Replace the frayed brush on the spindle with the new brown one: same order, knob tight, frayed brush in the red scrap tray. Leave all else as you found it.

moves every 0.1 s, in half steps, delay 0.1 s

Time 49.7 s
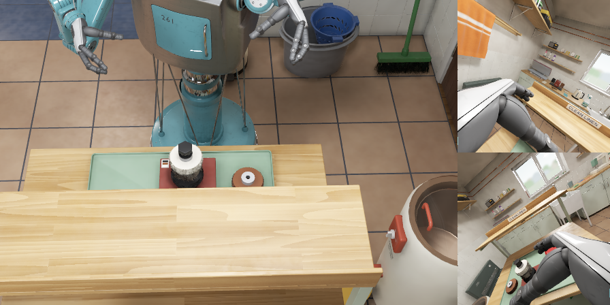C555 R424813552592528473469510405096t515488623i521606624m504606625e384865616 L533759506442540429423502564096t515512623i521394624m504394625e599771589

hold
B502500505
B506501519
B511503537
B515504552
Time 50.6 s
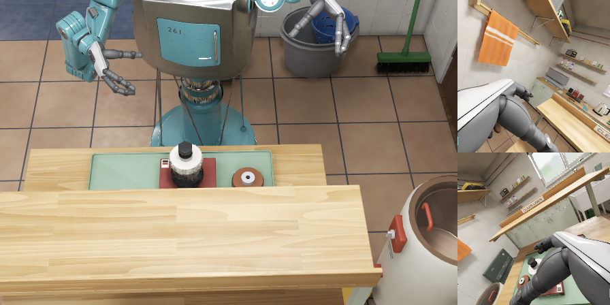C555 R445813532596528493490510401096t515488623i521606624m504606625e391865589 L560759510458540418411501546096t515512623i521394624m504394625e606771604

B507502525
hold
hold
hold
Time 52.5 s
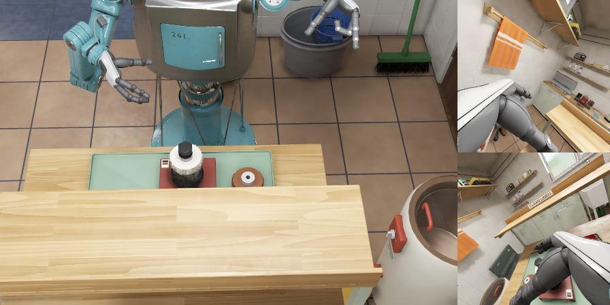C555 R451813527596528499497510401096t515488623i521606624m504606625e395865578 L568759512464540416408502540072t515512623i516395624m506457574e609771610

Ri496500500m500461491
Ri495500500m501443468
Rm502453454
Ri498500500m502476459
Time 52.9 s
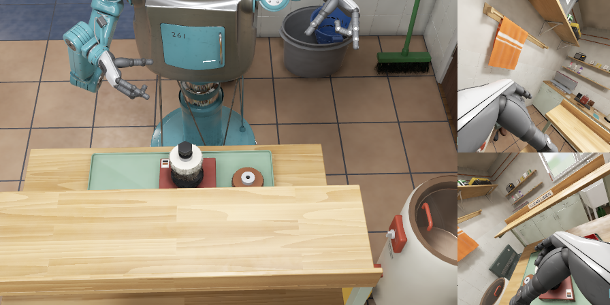C555 R451813527596528499497510401083t515488623i518606624m504567615e395865578 L568759512464540416408502540072t515512623i516395624m506456574e609771610

Rm501494478
hold
hold
R487496507 L494498500500506498500
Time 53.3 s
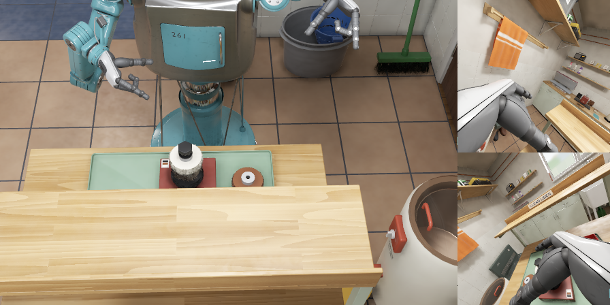C555 R451813527596528499497510401072t515488623i516605624m506544575e395865578 L568759512464540416408502540072t515512623i516395624m506456574e609771610

R472492518502498500500t500501500i500499500 L486496501500514494500
R458488529t500505501i500495501m500500499 L478494500501522490500t500495501i500505501m500500499
R443484538504496500500t500502500i500499500 L470496502501530488500t500498501i500502501m500500501
R428476550506496502500t500502501i500499501e451478510 L466500501499540484500t500492502i500507502m500500499
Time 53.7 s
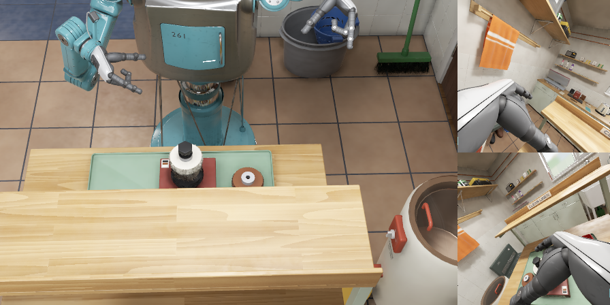C555 R446811531596528500497510401069t515490623i516603624m506544575e391864579 L565758513458541419413505548070t515511623i516396624m506456574e609773610

R419466562508498505500e424464520 L462506503495546482500t500499500i499500500m500500501
R420454572511502507500i499498501e389436537 L463516505490550479500
R427442578517506511500t500503501i499497501e379412538 L465526509486552479500t500501500i499500500
R452438572519512516500t500506502i500493502e383388539 L469536510484550481500i500501500e514648403
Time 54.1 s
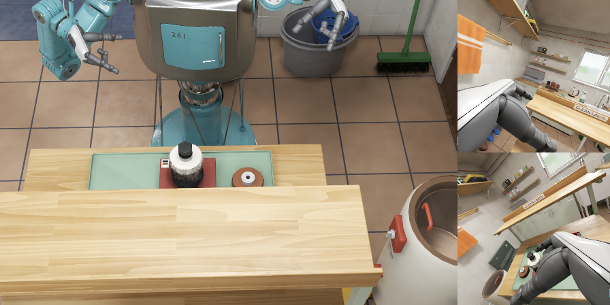C555 R428803545595532502496518402067t515491624i515602625m506544574e375857584 L556761514438546436437520575065t515507624i515399625m506456575e614784605

R477438560521516518500t500502500i500498500e395370538 L473544508481544482500t500499500e491656391
R498442544520518520500t500504501i500497501e411356537 L470550502479542482500t500497501i500502501m500500499
R518450530518520520500t500517502i500485502m500500498e428344548 L458556497478544478500t500488502i500511502m500500497
R529464514517518517500t500502500i500501499m500500501e450354550 L452550494478542476500t500497500i500503500m500500499
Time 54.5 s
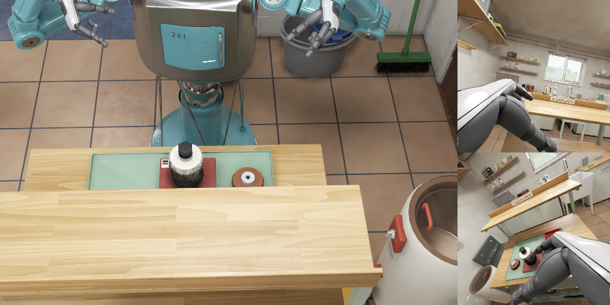C555 R424793556590543497484529406060t515495625i515596627m506544574e353830592 L550768516427547450464535586063t515507625i515400625m506456575e613814585

R530482502513514511500m500500501e474384546 L457538490484532481500t500491501i501510501m500500499
R523490492509512507500t500498499i500503499m500500501e488422525 L461528489489524483500t500479501i501521501m500500498
R521494490508510505500t501517500i501483501m500500497e501448488 L463524487491520485500t500501500i500499500m500500501
R529498484507512507500t500500499i500499499m500500501e515456443 L455526484489522481500t500497500i500503500m500500499
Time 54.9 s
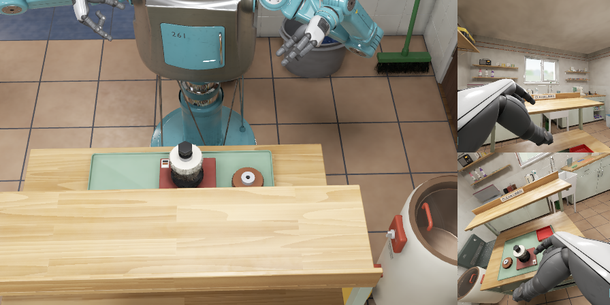C555 R430788557585553491469536412053t515501626i515593626m506544574e346805601 L540778515424553464494550586038t515490627i516419628m506456572e608825579

R547512466511516511500t500501500i500498500m500500499e539460385 L434536477486530473500t500513498i500486498m500500502
R559532443513522515500t499491498i499510498m500500501e559460362 L414546471483536465500t500502499i500499499m500500501
R556554424511522515500t500499499i500501499 L402552466481538458500t500509498i500492498m500500502e462490425
R545572417507520515500t500510500i500490500m500500499 L400554468481536456500t500501499i500499499e449492416
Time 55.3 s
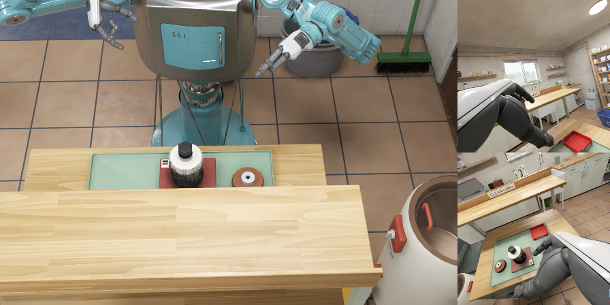C555 R439793548578561486455540420049t515503625i515591626m506544573e353797581 L525787510430566474524557578049t515498625i515410626m506457574e605825571

R529586420503518516500t500501500i500499500m500500501 L402556474481536456500t500499500i500502500
R516596421501516518500t500506500i500496500m501500500 L406562476481536456500t500486501i500514501m500500497
R502602426498514522500t500496499i500504499m500500501 L412566475481536456500t500499500i500502500m501500500
R487606433496514526500 L420568477481538456500t500500499i500499499m500500501
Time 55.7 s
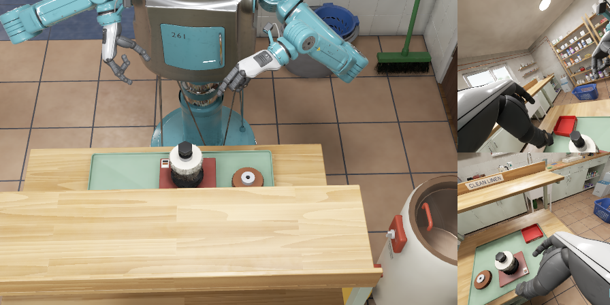C555 R444811530568570479441535428042t515508625i515586626m507544574e362800566 L505800504448583480561553559042t515493626i515416626m506456573e593824554

R473606440494512528500t500498500i500501500 L425568480483540459500t500503499i500498499m500500501
R460606445494512530500t500501500i500499500 L432568478483540459500t500491500i500511500m500500498
R448604452495510532500t500509500i500491500m500500499 L437568479485538461500t500499500i500501500m499500500
R437600459495506532500t500503500i500497500m500500501 L447562482487536465500t500497500i500503500m500500501
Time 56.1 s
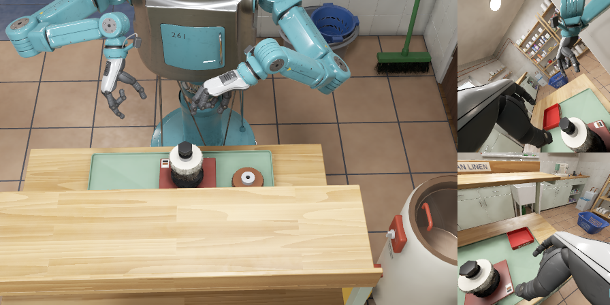C555 R438833518550581471429519432044t515506624i515587625m506544574e364809564 L491815500470593482588535532040t515492625i515418626m506456573e578823542

R431594464496502528500t500508500i500492500m500500499 L457554485488532471500t500501500i500495500
R430584470498500522500t499500500i500501500 L467544487492526475500i500498500
R438570475501500518500m500500501 L477532492493518481500
R447554480499500514500t500498500i500502500m500500501 L484520495495512490500
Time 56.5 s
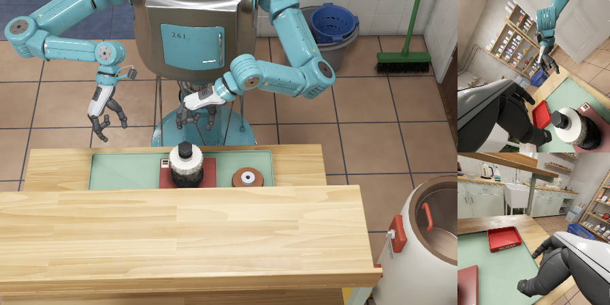C555 R423852510534589469426505433035t515512624i515581625m506544573e360817570 L483826497485597480598517510041t515492625i515415626m506456574e567821536

R461538487499498510500 L492510497498506496500
R473526492 L498504498500502498500
R486512497500500502500 L500500500
R496504500
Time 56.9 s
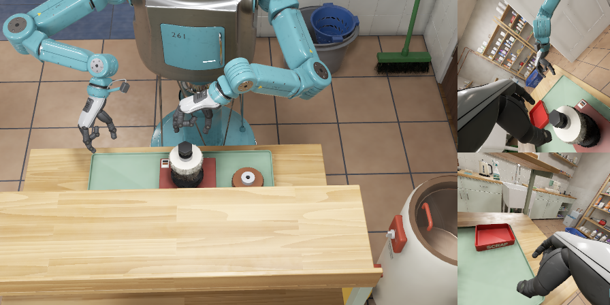C555 R416860508529591469426500432037t515511624i515583625m506544574e357819576 L482828496488597479599513505041t515492625i515415626m506456574e564821535

hold
hold
L494516498506500496500t500501500
L487532493515502491500t500497500i500504500
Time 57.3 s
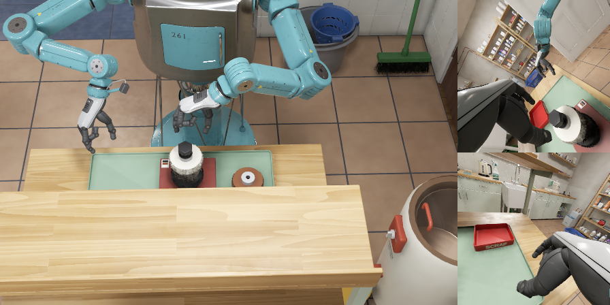C555 R416860508529591469426500433037t515511624i515583625m506544574e357819576 L482828496488597480599513505041t515492625i515415626m506456574e564821535

L479548488523504486500
L477554488525504486500i500504500
L481552490521502488500t500498500i500504500
L488544495513502491500t500498500i500505500
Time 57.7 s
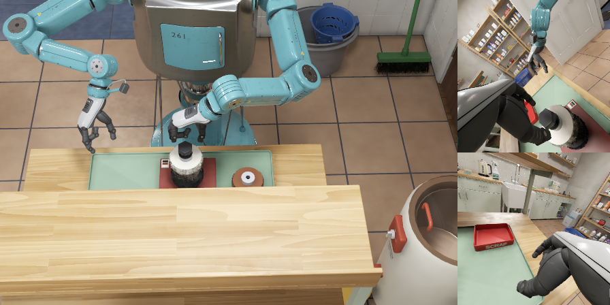C555 R416860508529591469426500433037t515511624i515583625m506544574e357819576 L478838495497600496600503504037t515489625i515419626m506456574e556821533

L494538498t500497500
L498534500502500498500
L500522500t500497500
Lt500496500
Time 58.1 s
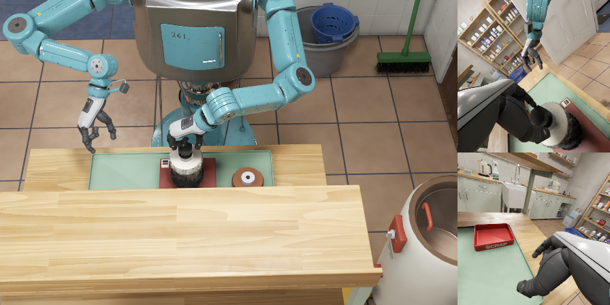C555 R416860508529591469426500433037t515511624i515583625m506544574e357819576 L477845494500600500600500504032t515487625i515423626m506456574e553823533

Lt500499499i500503499
Lt501491498i501512498m500500498
Lt500496500i500505500m499500500
Lt500492500i500500501m499500500
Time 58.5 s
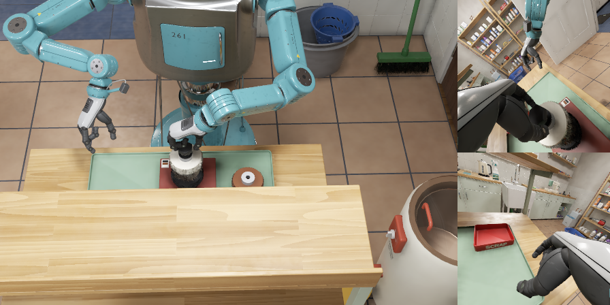C555 R416860508529591469426500433037t515511624i515583625m506544574e357819576 L477846495500600500600500504026t515483624i516427625m506456574e553824533

Lt500494499i500506499m500500501
Lt501478494i502523493m501500498
Lt503465487i505537485m501500497
L500498498500496500500t504462485i506539483m500500497
L500498498500478500500t504460483i507540481m500500497
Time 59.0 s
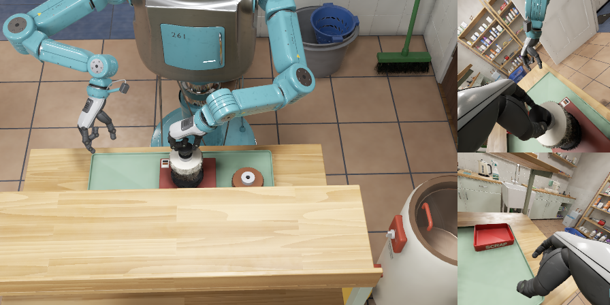C555 R416860508529591469426500433037t515511624i515583625m506544574e357819576 L477846495500600500600500504019t515477624i515430625m507457572e553824533

L500498500500456500500i506540481m500500497
L500500500500428500500m500500497
L500500500500408500500t505462485i506538483m500500497
L500500500500400500500t504464486i505536484m500500497
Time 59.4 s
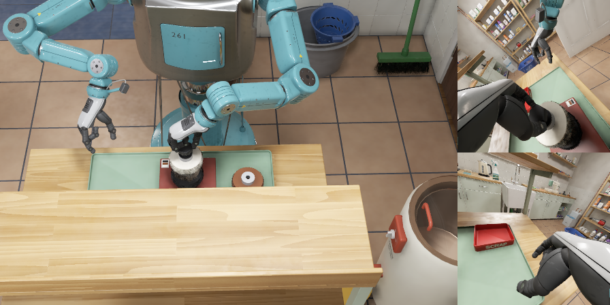C555 R416860508529591469426500433037t515511624i515583625m506544574e357819576 L477846494501600500594499533018t515476624i516430625m507456568e556825534

L500500500500396500500t504467487i505534486m500500497
L500500498500396500500t503469489i505532488m500500497
L500500500498396502500t503471490i504530489
L500500500498396500500m500499498e437480487
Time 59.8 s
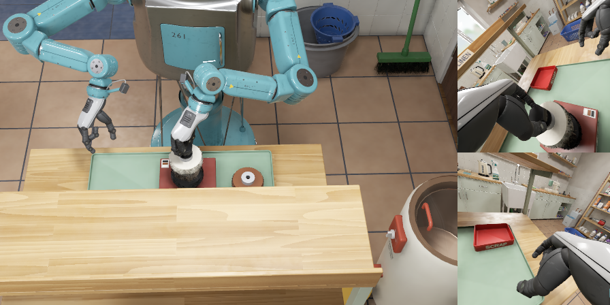C555 R416860508529591469426500433037t515511624i515583625m506544574e357819576 L476846494501600501548499588018t515476624i516430625m507456565e553825534

L500500500500396500500t503472491i504529490e437446483
L500500500500398500500t503473491m500499499e437422483
R500500500 L500500500500398500500t502479494i503522493e431414488
L500500500500396500500t501493499i499508499e424404498
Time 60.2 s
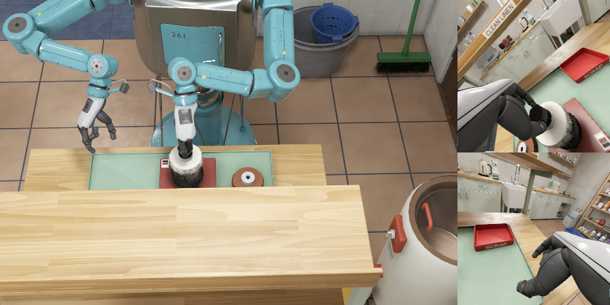C555 R416860508529591469426500433037t515511624i515583625m506544574e357819576 L477846494500600500484500599019t515476624i517430625m507456563e540816530

L500500500500400500500t501501500i498500500e423404508
L502498500498416500500t501501500i498499500e431428512
L502498500498442500500t501501500i499499500m500501501e451456512
L500500500500490502500t501501500i499498500
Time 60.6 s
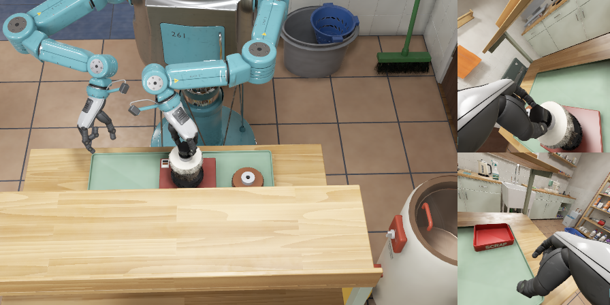C555 R416860508529591469426500433037t515511624i515583625m506544574e357819576 L477846494500600500423500564022t515478624i516428626m507455563e525798531

L498500500500538502500t501506500i500494500m500501502e532466499
L500500500500578500500t501508500i500492499m500501506e565458495
L500498500500602500500t500506500i500495500m500500506
L500500500502612500500t500502500i500499500m500500506
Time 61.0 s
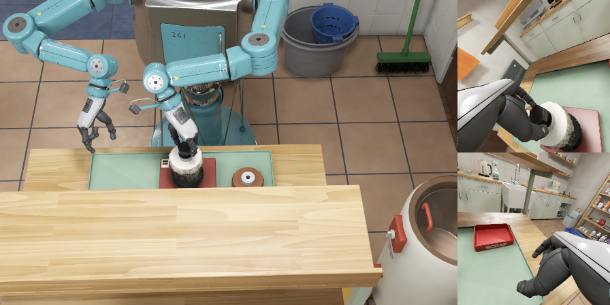C555 R416859508529591469426500433037t515511624i515583625m506544574e357818576 L477846494500600499425500566027t515482624i515424626m507456564e529791532

L500500500502614500500m500500505
L500500500500616500500m500500504
L500500500500614502500
L500498500500610502500e585518515
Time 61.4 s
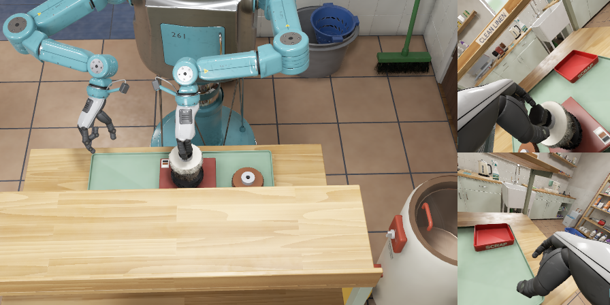C555 R416860508529591469426500433037t515511624i515583625m506544574e357819576 L477846494501600500506500600032t515486624i515421625m507457573e550791531

L502500500502606502500m500500501
L500498498500600502500
L500500496500592502500
L500500496500590500500
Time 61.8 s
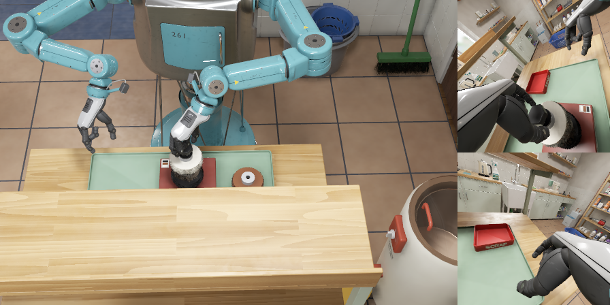C555 R416860508529591469426500433037t515511624i515583625m506544574e357818576 L477846495501600500574500567032t515486624i515421625m507457574e564795534

L500500498500590500500
L498500500500592500500e457558487
L498502500500600500500
L500504500500608500500t500499500i500501500
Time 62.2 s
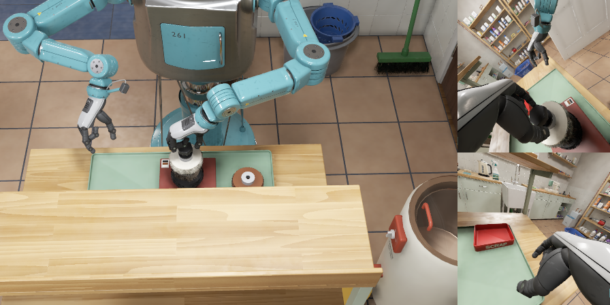C555 R416860508529591469426500433037t515511624i515583625m506544574e357818576 L477846494500600500600500509032t515486624i515421625m507457574e560804532

L500500500500598500500t500493500i500505500
L500500502500578500500t500490500
L500498502498548500500t500495500i500505500
L500500500498520498500t500497500i500505500
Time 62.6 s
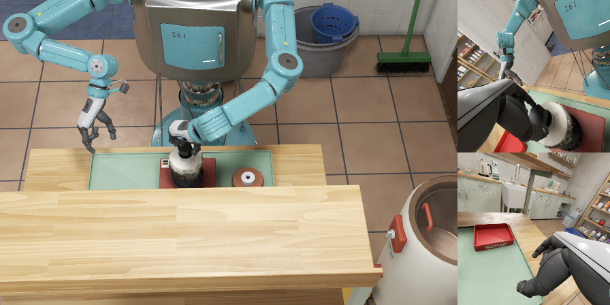C555 R416860508529591469426500433037t515511624i515583625m506544574e357818576 L477846494499600501583501444025t515481624i515425625m507457574e541807530

Lt499500500i500502500
Lt500488498i501512498m500500499
Lt502472492i504527491m500500497
Lt504461485i506537484
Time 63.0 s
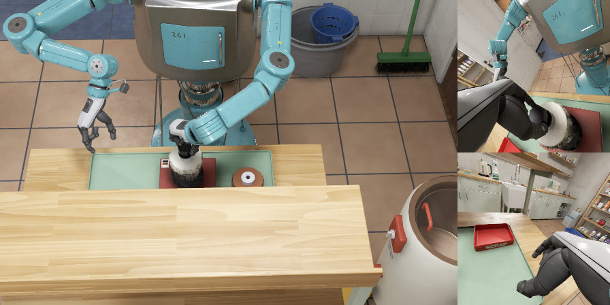C555 R416860508529591469426500433037t515511624i515583625m506544574e357818576 L477846495500600500578500437022t515479624i515428626m507457574e537806530

Lt504465487i505533486m500500497
L500498500500484500500t503468489i504530488m500500497
L500498498500458500500t502472491i504527491m500500497
L500500498498428500500t501476493i504523493m500500497e590506505
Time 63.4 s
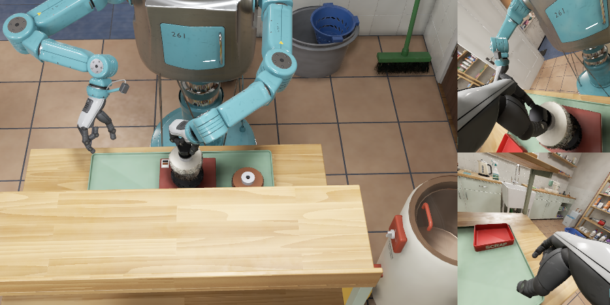C555 R416860508529591469426500433037t515511624i515583625m506544574e357818576 L477846495500600500583500444018t516477624i515430625m507457570e539807530

L500500498498402500500t500480495i503519495m500500497
L502498498500394502500t500484496i503515496m500500497
L502500498500398502500t500487497i502513497m500500497e573476516
L500500498500402502500t500489498i502511498m500500497
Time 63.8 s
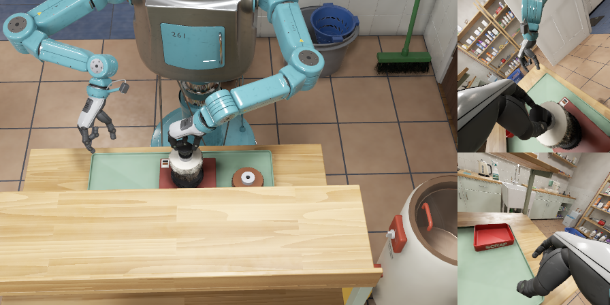C555 R416860508529591469426500433037t515511624i515583625m506544574e357818576 L477846495501600500600499498019t516477624i515430625m507457566e558807532

L500500500500406502500t500486497i501514497m500499498
L502500500500406502500t501481495i502519495e506478502
L500500500500402500500t502480495m500499499
L500500498500394500500t502481495m500499499
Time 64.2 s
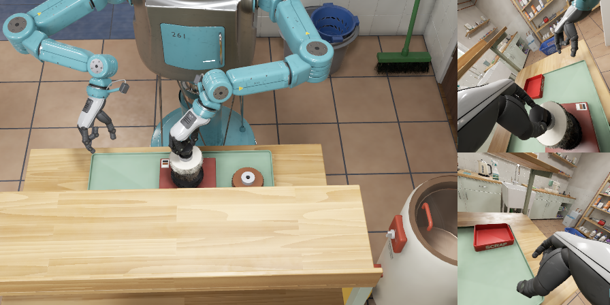C555 R416860508529591469426500433037t515511624i515583625m506544574e357819576 L477846495500600500573500569019t515477624i515429625m507456563e564801533

L500500498500388500500
L500500498500386502500e419482485
L500500498500384500500
L502498500500384500500t501483496i502517496
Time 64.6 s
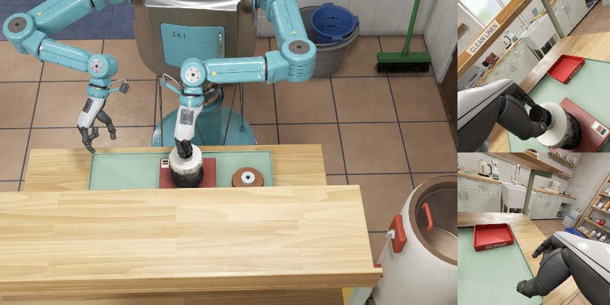C555 R416860508529591469426500433037t515511624i515583625m506544574e357818576 L476846494500600500502500600020t515477624i515430625m507455563e552797531

L502500500500384500500t501492499i501508499e394478501
L502500500500386498500t500501500i500499500e391456513
L500498500498400498500i500499500
L500500502498422500500t500501500i500498500e429502512
